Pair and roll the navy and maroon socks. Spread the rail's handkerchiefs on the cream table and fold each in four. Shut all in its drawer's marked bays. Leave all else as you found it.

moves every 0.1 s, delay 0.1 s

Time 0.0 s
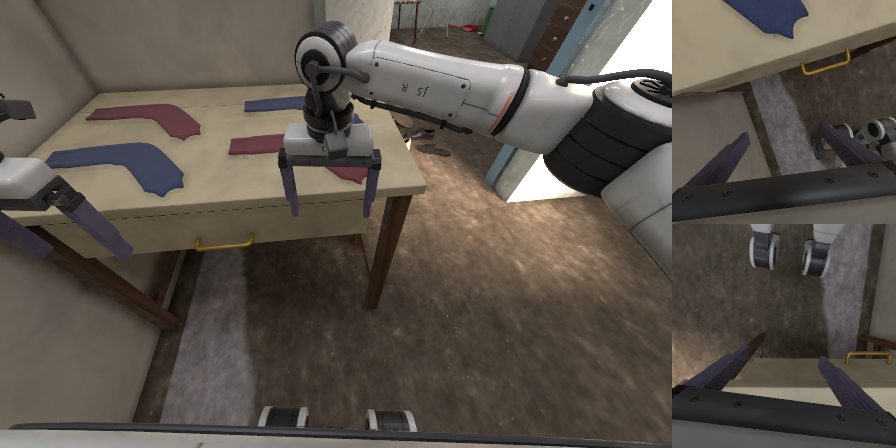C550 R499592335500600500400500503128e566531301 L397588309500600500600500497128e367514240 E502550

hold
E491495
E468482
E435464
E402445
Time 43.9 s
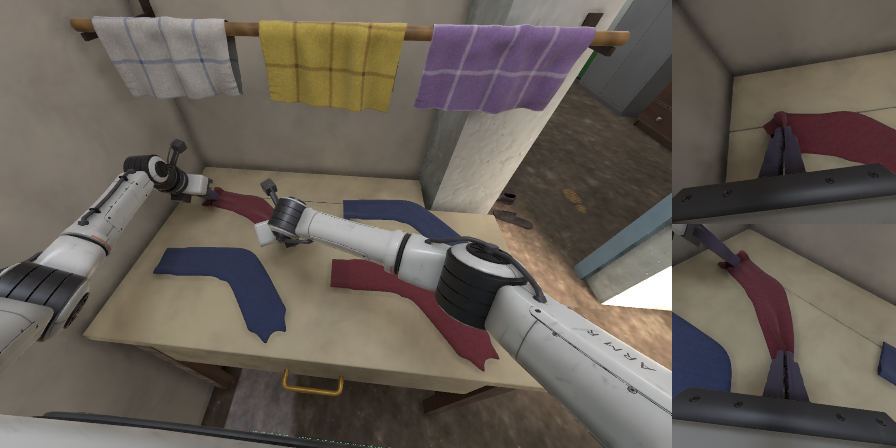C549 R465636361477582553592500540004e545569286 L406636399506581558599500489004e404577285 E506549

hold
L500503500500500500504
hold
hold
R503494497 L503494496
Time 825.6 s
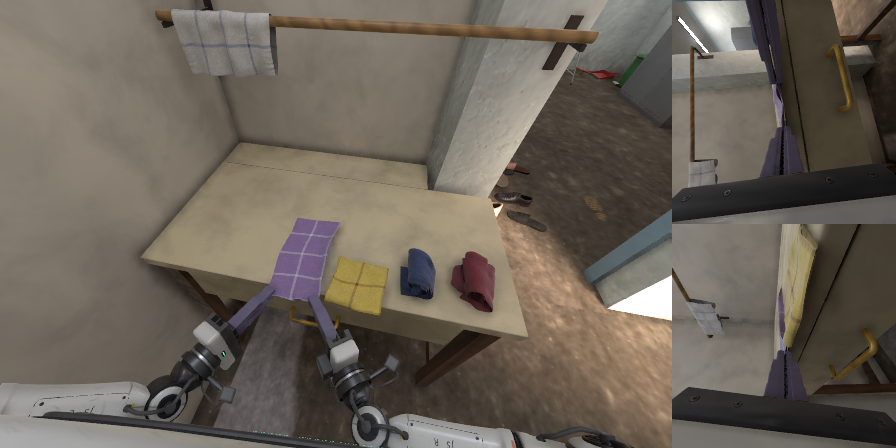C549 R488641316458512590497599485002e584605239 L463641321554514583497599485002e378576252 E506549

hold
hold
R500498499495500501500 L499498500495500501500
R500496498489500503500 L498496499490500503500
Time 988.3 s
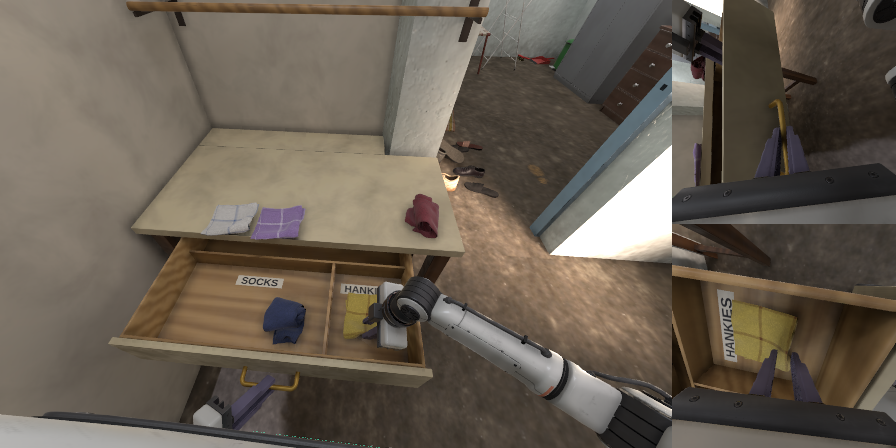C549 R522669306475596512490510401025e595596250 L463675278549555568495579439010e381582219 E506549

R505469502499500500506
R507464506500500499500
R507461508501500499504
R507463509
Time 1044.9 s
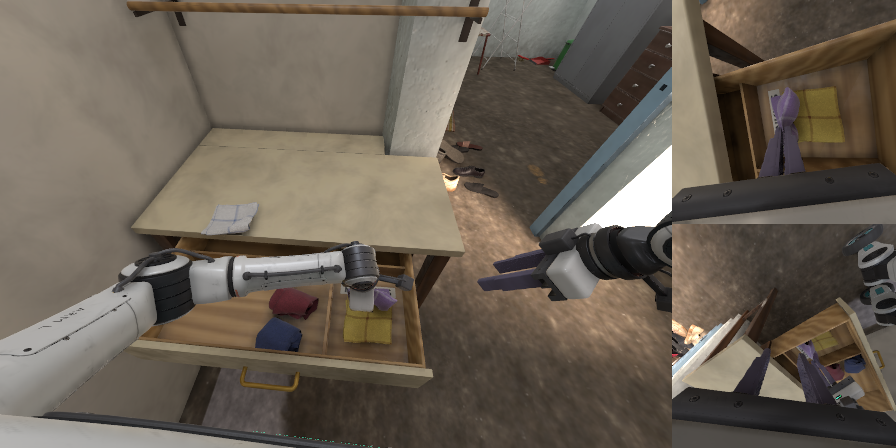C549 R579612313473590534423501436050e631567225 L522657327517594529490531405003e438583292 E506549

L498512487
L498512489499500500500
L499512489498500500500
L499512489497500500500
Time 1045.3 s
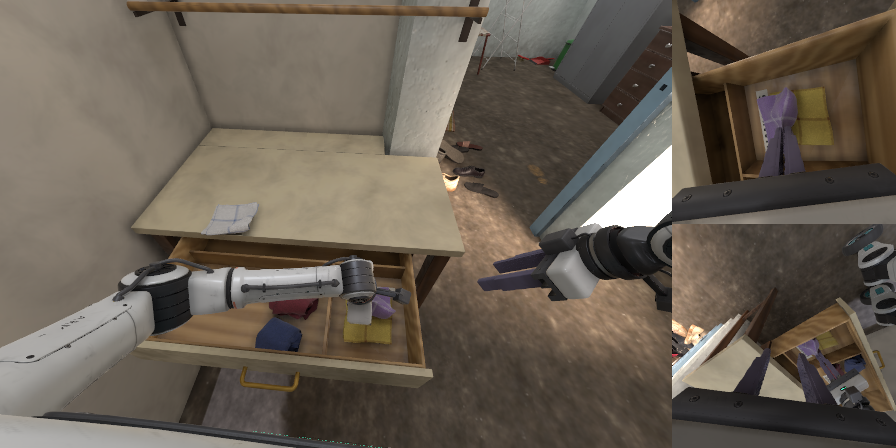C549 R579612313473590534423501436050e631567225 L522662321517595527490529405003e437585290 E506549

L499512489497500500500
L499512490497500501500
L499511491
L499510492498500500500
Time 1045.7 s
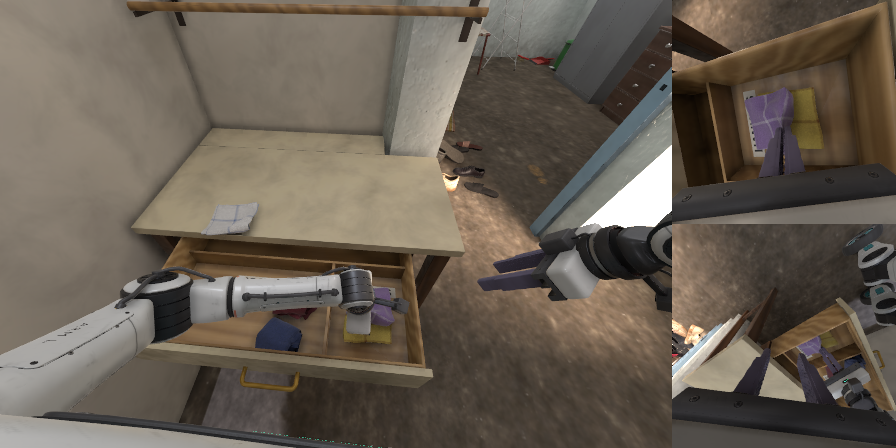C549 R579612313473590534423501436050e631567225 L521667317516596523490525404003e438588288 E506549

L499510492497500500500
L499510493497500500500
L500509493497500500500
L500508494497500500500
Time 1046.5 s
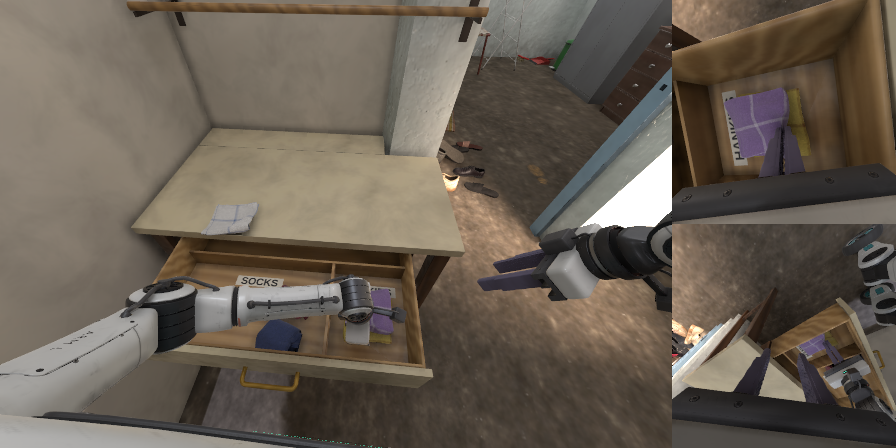C549 R579612313473590534423501436050e631567225 L520675311516598516490517402003e439590285 E506549

hold
L500500499500500500504
L500500499499500500510
L499500499
L499499499499500500516
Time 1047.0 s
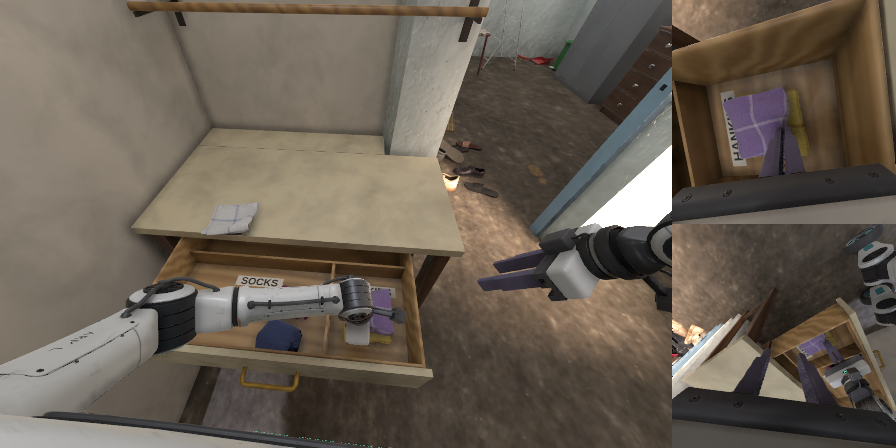C549 R579612313473590534423501436050e631567225 L520675311516598515490517402003e439590285 E506549

hold
L500500499
hold
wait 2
L500500496498500501500e501497503
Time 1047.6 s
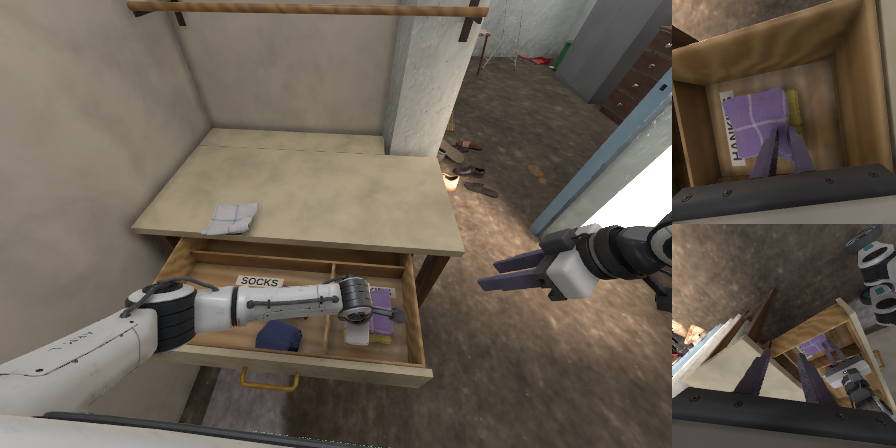C549 R579612313473590534423501436050e631567225 L520675310516598514490516402019e439590285 E506549

L500499491497500501503
L499498490496500501500
L499498490495500500500
L499495494496500500500
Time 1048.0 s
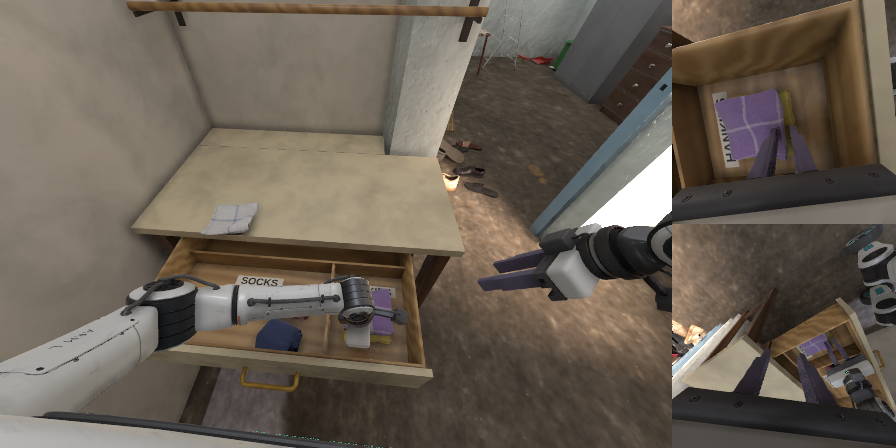C549 R579612313473590534423501436050e631567225 L520674307514599509490511401022e439590286 E506549

L499491496
L499485498498500500500
L498479499499499501508
L497474503501500500500
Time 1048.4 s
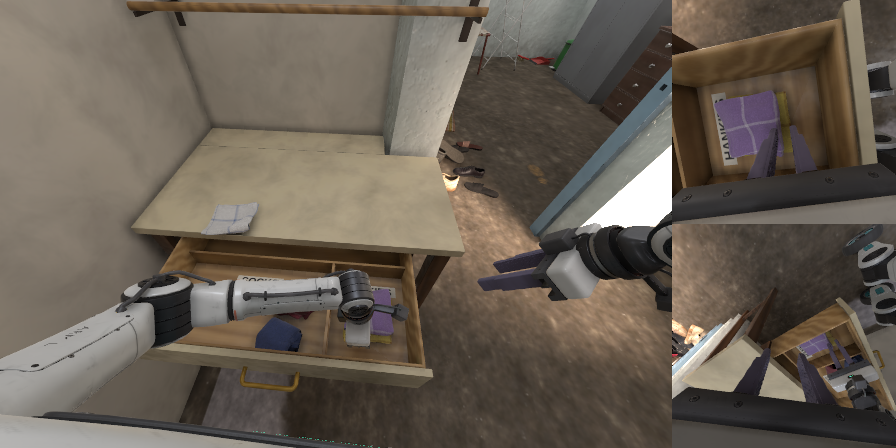C549 R579612313473590534423501436050e631567225 L520669305514599506490507401030e438589287 E506549

L495471507503500500505
L491467512505500500500
L489464515505500500504
L489465517504500500500
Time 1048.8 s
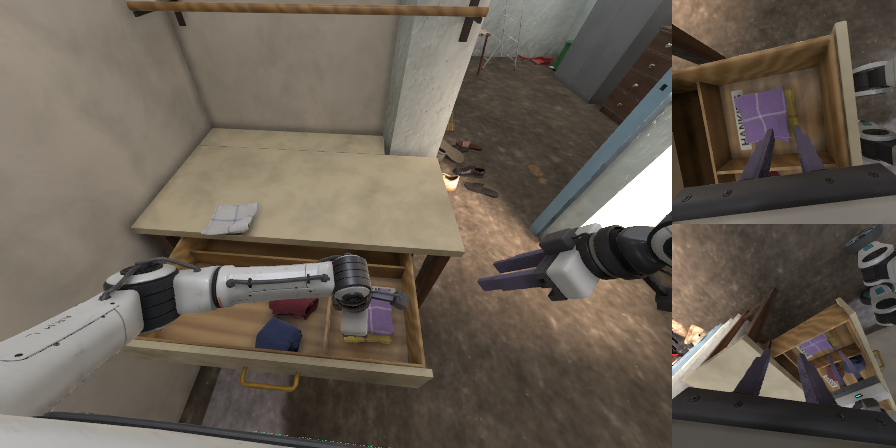C549 R579612313473590534423501436050e631567225 L516655309515598511490513401039e433585290 E506549

L490471515503500500500
L494483508
L499494503
L500500500500500500500
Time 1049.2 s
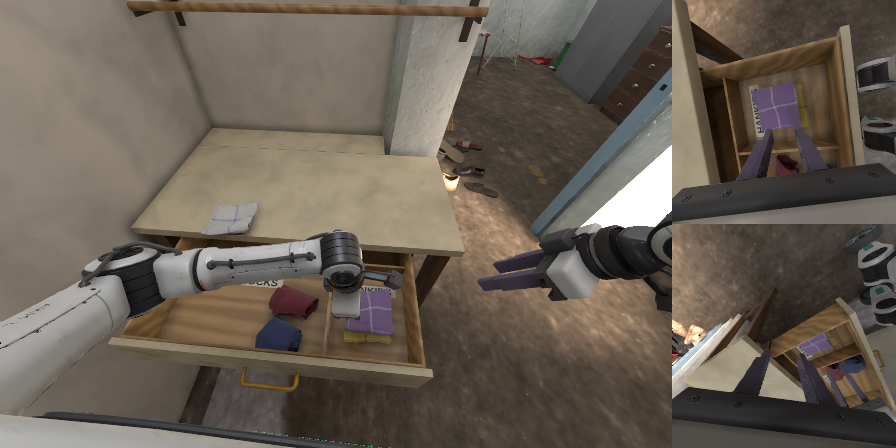C549 R579612313473590534423501436050e631567225 L513645314515598515490517402039e429580293 E506549

L500501500
L498500500
L490496503503500500500
L482490507505500499500
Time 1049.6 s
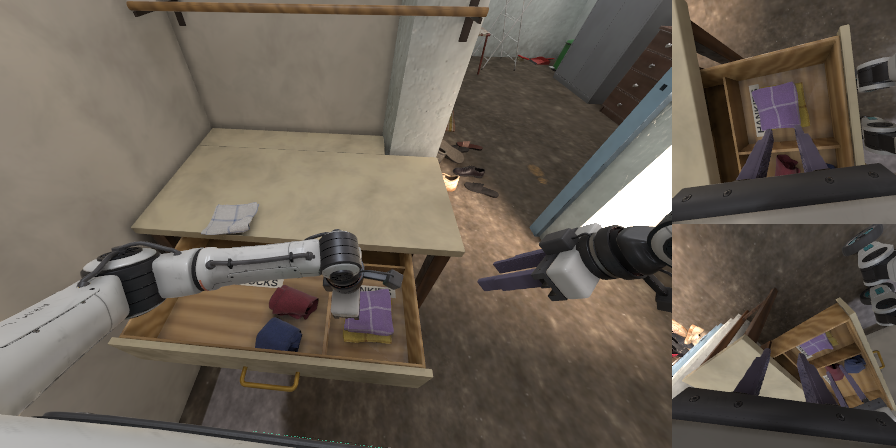C549 R579612313473590534423501436050e631567224 L512644314515598516490517402039e428579293 E506549

L475487509507500499500
L471486510508500499503e470489497
L468485511508500500500
L466485513508500499500
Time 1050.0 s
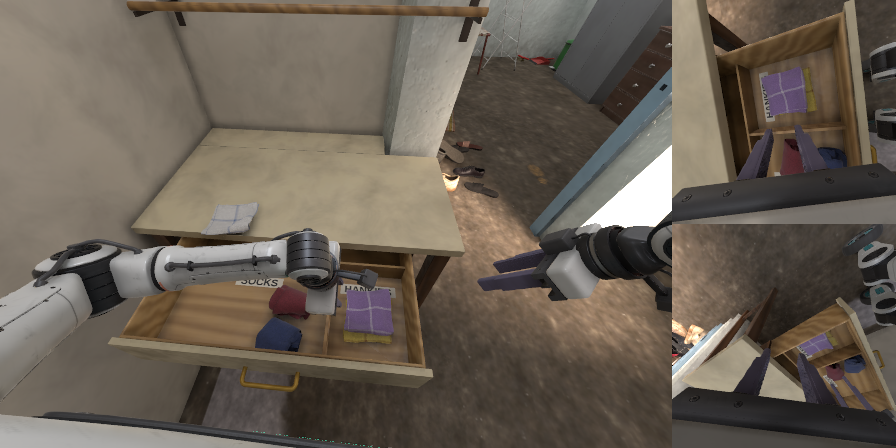C549 R579612313473590534423501436050e631567225 L501639318517595527491528405039e417576292 E506549

L463486514509500499500
L460487514510500499500
L459489515511500499500
L457491516512500499500
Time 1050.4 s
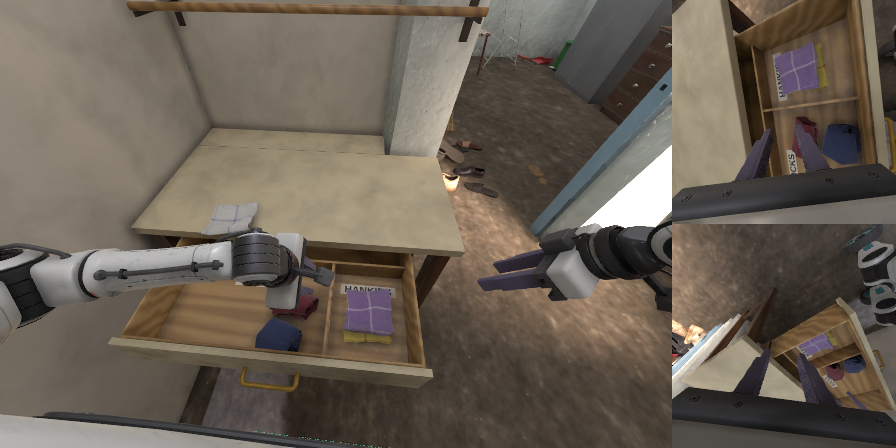C549 R579612313473590534423501436050e631567224 L484632324518590540491542410042e400571286 E506549

L455494516512500499500
L453497517512500499500
L451499518512500499500
L449500518512500499503
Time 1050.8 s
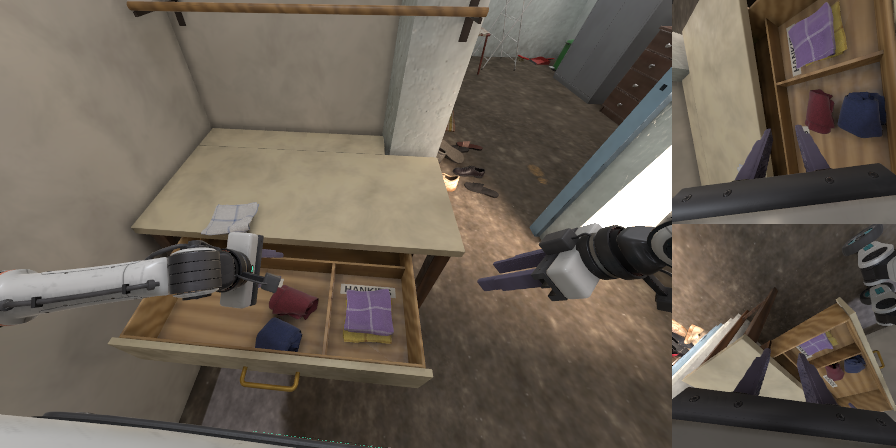C549 R579612313473590534423501436050e631567224 L464630332520581556492558419042e382564273 E506549

L448502519512500499500
L449503519513500499500
L453503518513500499500
L457504517512500499500
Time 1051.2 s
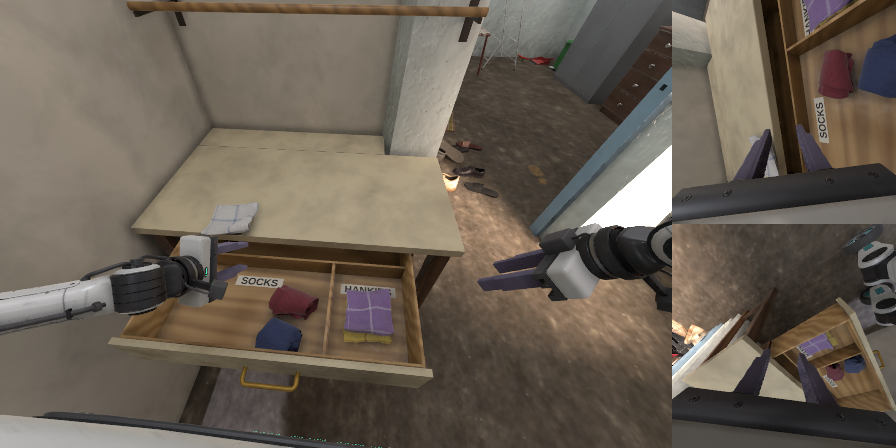C549 R579612313473590534423501436050e631567224 L441631340521568570493573432045e370555257 E506549

L463504517511500499500
L468504515510500499500
L474505514509500499500
L479506514508500500500
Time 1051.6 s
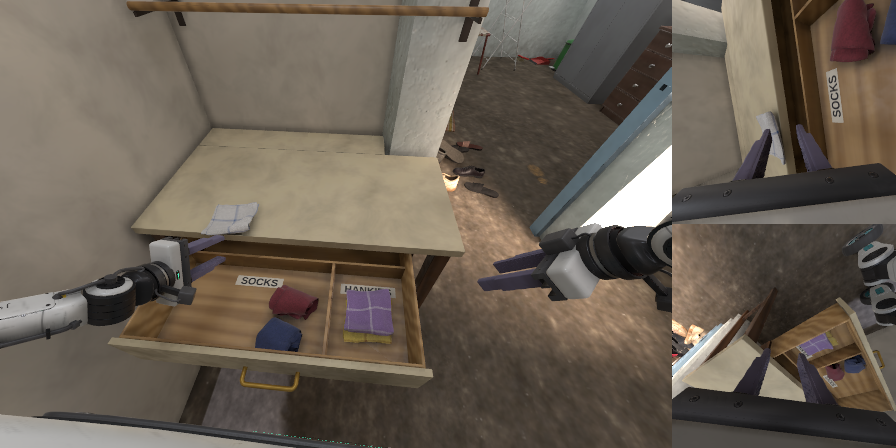C549 R579612313473590534423501436050e631567224 L426633347523556580494583444045e367551250 E506549

L484507515507500500500e503509502
L487507514506500499500
L490507512505500499500
L493507509504499500500
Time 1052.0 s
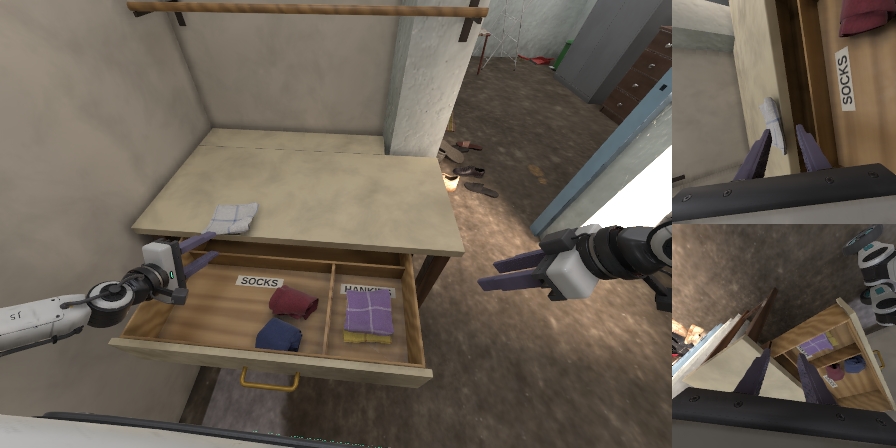C549 R579612313473590534423501436050e631567224 L418636353523548585495588452045e368555250 E506549

L496503506
L499500502501500500500
hold
hold
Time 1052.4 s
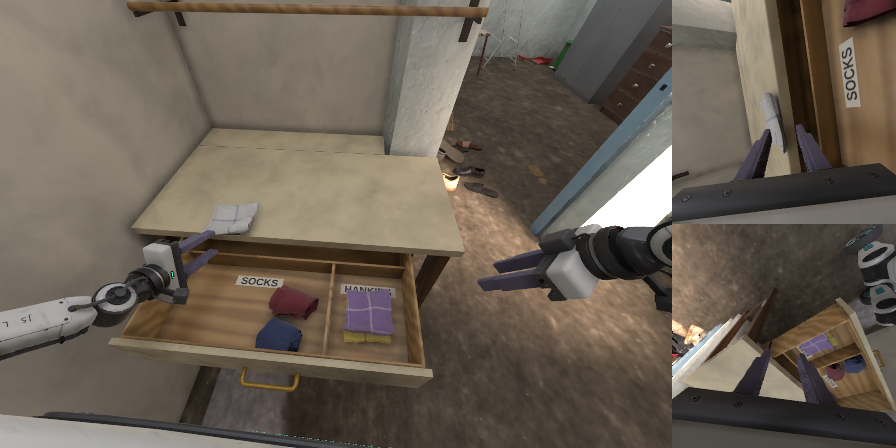C549 R579612313473590534423501436050e631567224 L417638355523545586496589455045e369558250 E506549

L500501508499498501500
L500503516498495503497
L501503519497495504500
L501503518496495503500
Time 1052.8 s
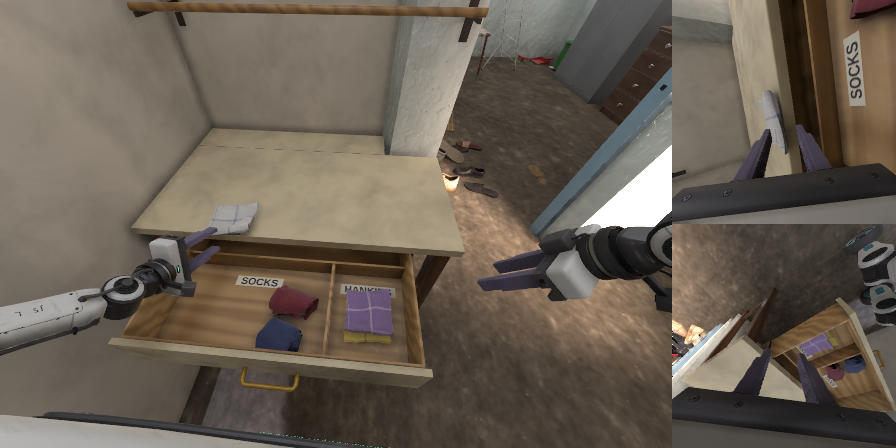C549 R579612313473590534423501436050e631567224 L417639360518547586495588453045e370560253 E506549

L501502516497496502500
L501502514
L500501510499499501500
L500500506
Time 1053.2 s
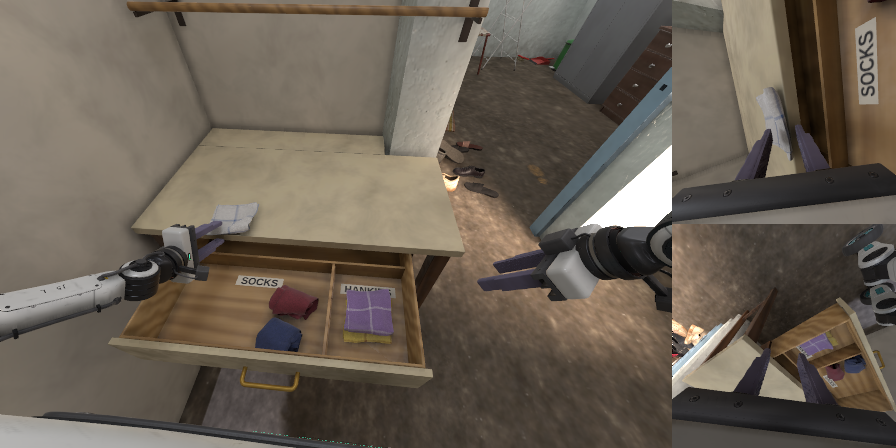C549 R579612313473590534423501436050e631567224 L418640367513551585495586450042e373562259 E506549

L500500503
hold
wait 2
L500501499500500500490
L500501498499500500482
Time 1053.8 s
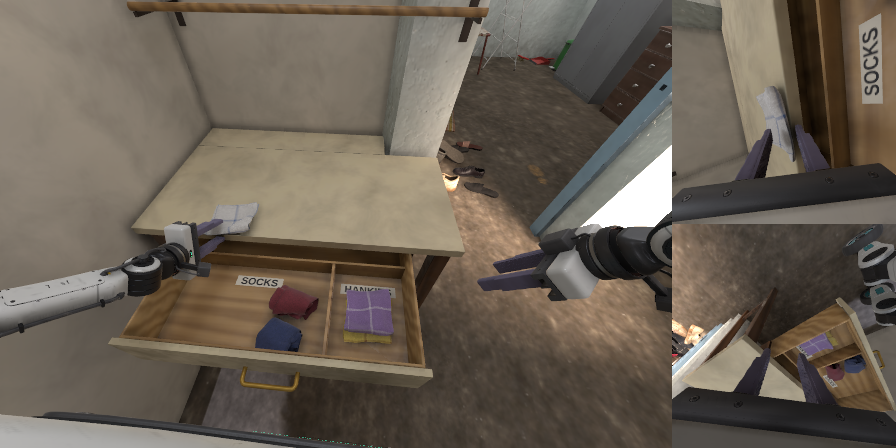C549 R579612313473590534423501436050e631567224 L418639368512551585495586449042e374562260 E506549

L500501498
L500501498500500500473
L500502498
L500501499500500500492
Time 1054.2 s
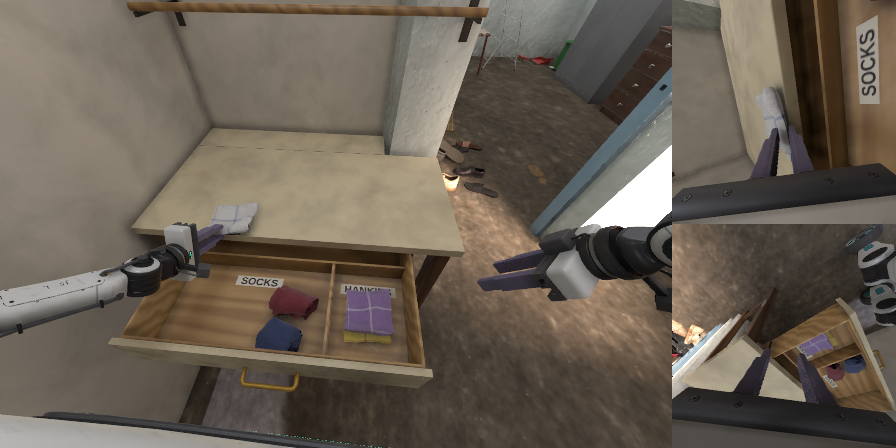C549 R579612313473590534423501436050e631567224 L418640367512552585495586449015e374562260 E506549

L500501499
L500502499500500500495
L500502499
L500503498
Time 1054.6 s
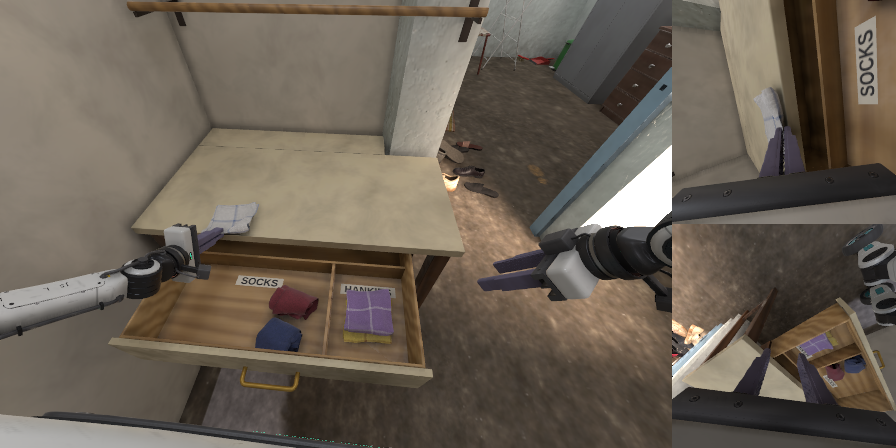C549 R579612313473590534423501436050e631567224 L418640367512552585495586449003e374562259 E506549

hold
hold
hold
L500498498496500500500
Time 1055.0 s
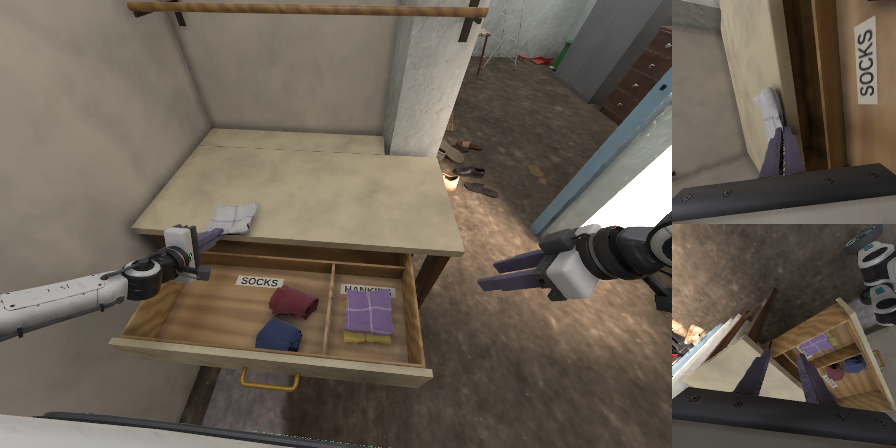C549 R579612313473590534423501436050e631567225 L418641366512551585495586449003e374563259 E506549

L500494497492500500500
L500491497489500501500
L499488498489500501500
L500485498488500501500
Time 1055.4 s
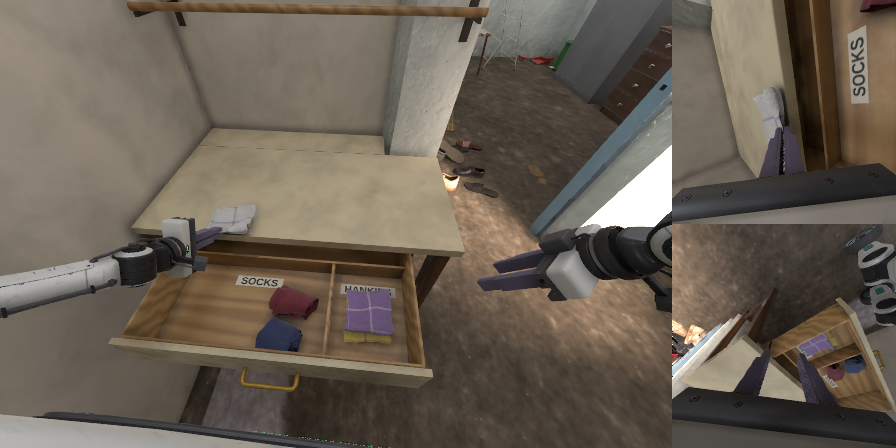C549 R579612313473590534423501436050e631567224 L418638365512559580494580441003e373557261 E506549

L500483499487500501500
L501481499487500501500
L502479498486500501500
L503476496485500501500
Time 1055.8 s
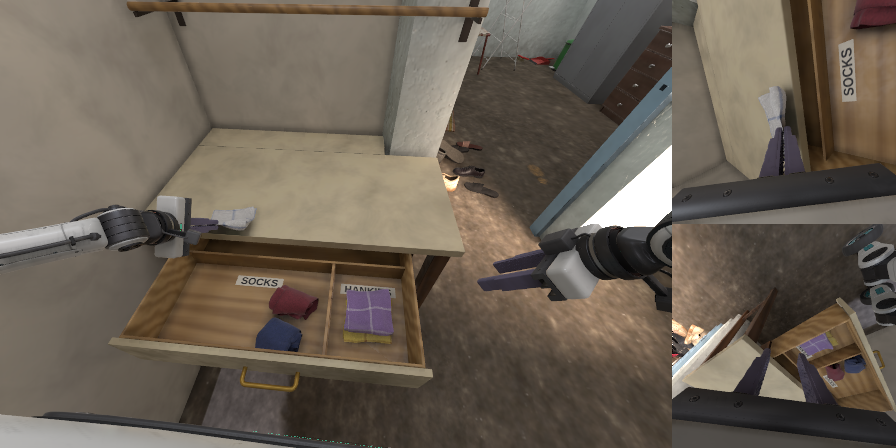C549 R579612313473590534423501436050e631567224 L418629365510575566493566426003e372547265 E506549

L505473496486500501500
L508468494487500501500
L512463493487500501500e505484512
L516466493487500501500
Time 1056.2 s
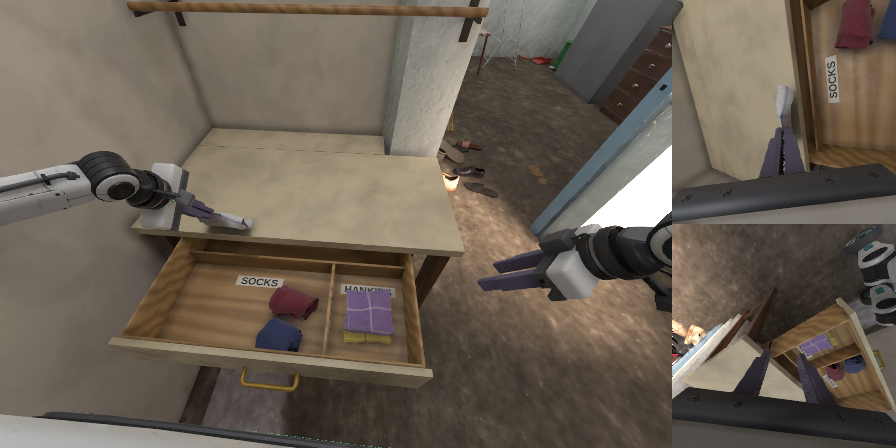C549 R579612313473590534423501436050e631567224 L420616363509587549492550414003e373541268 E506549

L518474493488500501500
L521486493492500501500
L524496493496500500500
L529501493498500500500
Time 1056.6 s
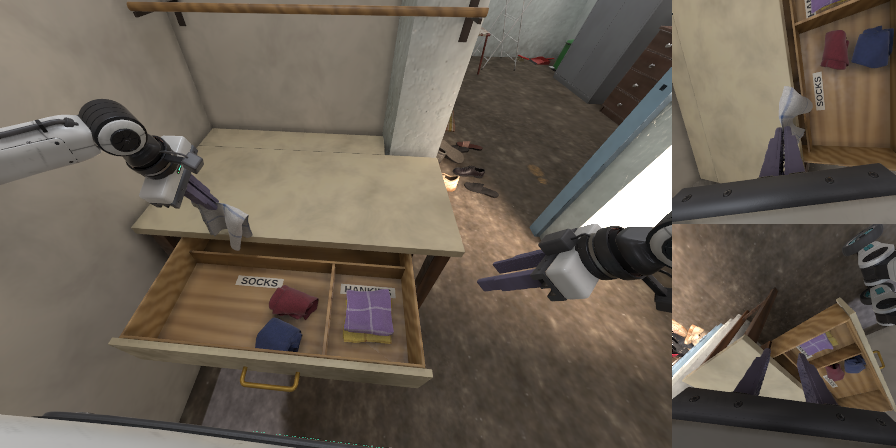C549 R579612313473590534423501436050e631567224 L429607359507593536491537407003e377537276 E506549

L534502492498500500500
L539502491498500500500
L542503491e517497520
Re501499500 L544503490498500500500e521498522
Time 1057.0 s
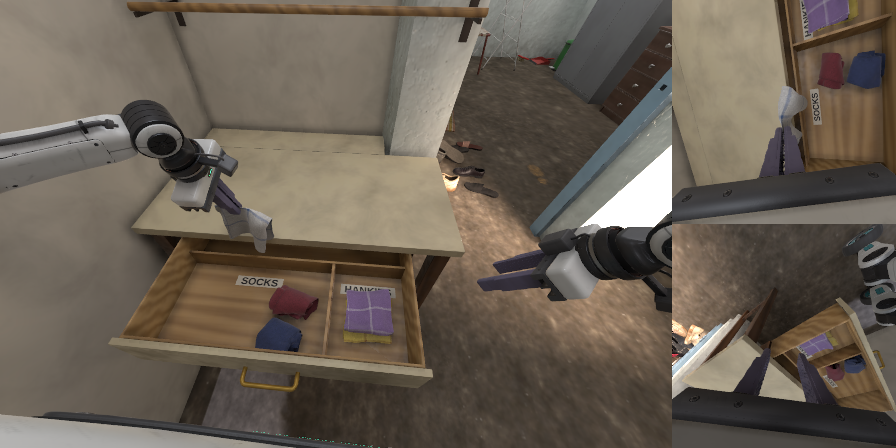C549 R579612313473590534423501436050e631567224 L445607356507594533491534406003e382537282 E506549

L545502490e523500522
L546503489498500500500
L546504489
L545504490
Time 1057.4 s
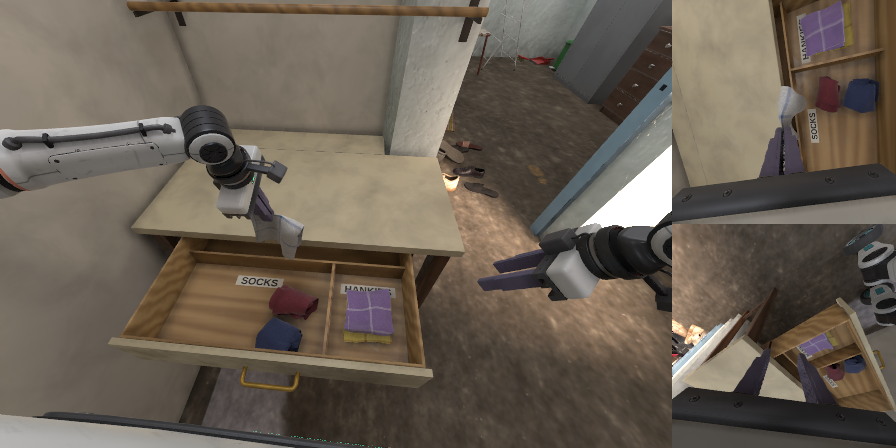C549 R579612313473590534423501436050e631566225 L465609351507595531491532406003e393537292 E506549

L543504491499500499500
L542504491498500499500
L541504492
L542505493e536501515
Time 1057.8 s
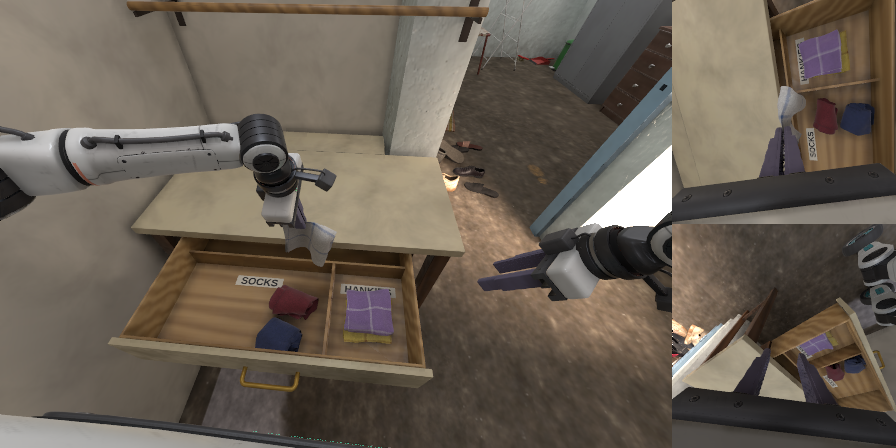C549 R579612313473590534423501436050e631566225 L484610347507595529491530405003e406539301 E506549

L542505494
L542506496
L540507496
L537507497
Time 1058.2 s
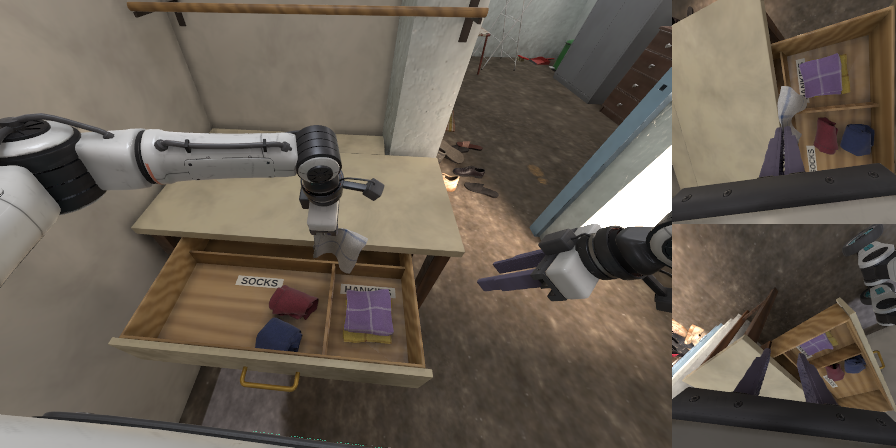C549 R579612313473590534423501436050e631566225 L502613344507595529491530405003e423540306 E506549

L534508497
L530509498
L525510499
L519511498
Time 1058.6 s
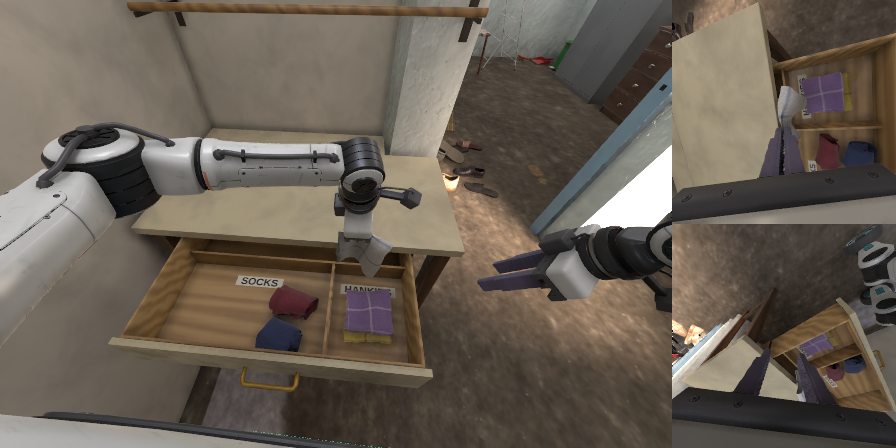C549 R579612313473590534423501436050e631566225 L515616343507595529491530405003e437543308 E506549

L514512498
L511515499e512505499
L508519499
L506521499
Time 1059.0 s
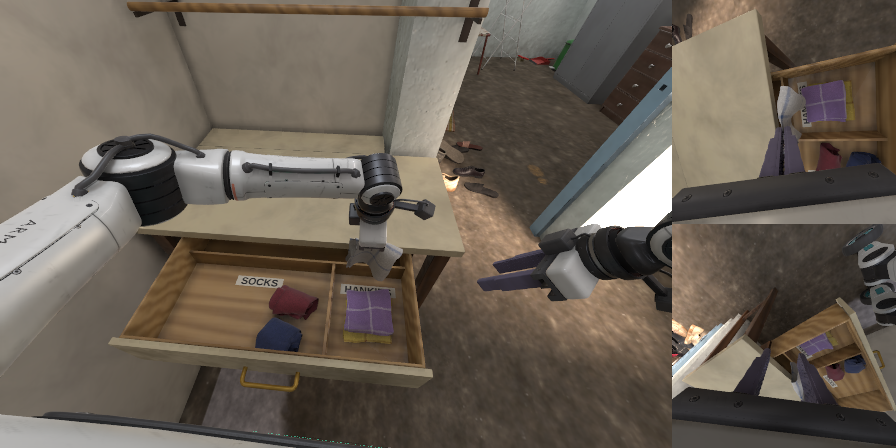C549 R579612313473590534423501436050e631566225 L523623342507595530491530405003e444546308 E506549

L504520500
L502512500
hold
hold
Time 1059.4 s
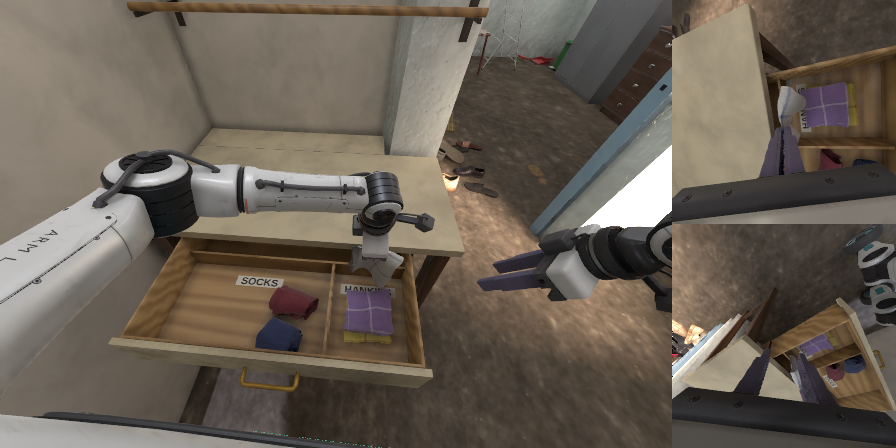C549 R579612313473590534423501436050e631566224 L524630342507595530491530405003e447551307 E506549

hold
hold
L500500500500500501500
hold
